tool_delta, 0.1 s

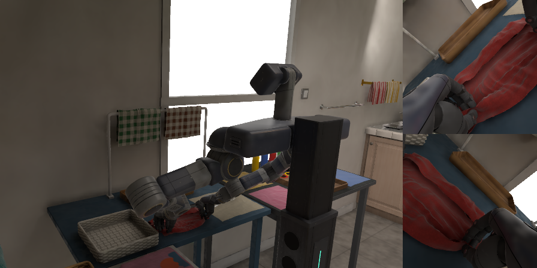R 46 693 1366, -11 98 14, -72 -17 67, 0, tips 17 43 122, 22 58 125, 5 57 125, -12 53 121, -28 54 109. L -115 694 1231, -9 99 13, 44 16 -88, 2, tips 17 -44 121, 21 -60 125, 4 -62 125, -13 -60 122, -27 -62 109. Base. Camera 706, 1 22 98, 100 -4 0

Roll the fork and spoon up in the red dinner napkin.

R500500501t501514494i499490496m499495498r500500500l500500500 L500502502500500500498t500496499i500506498m500502499r500502500l500502500 B500500500
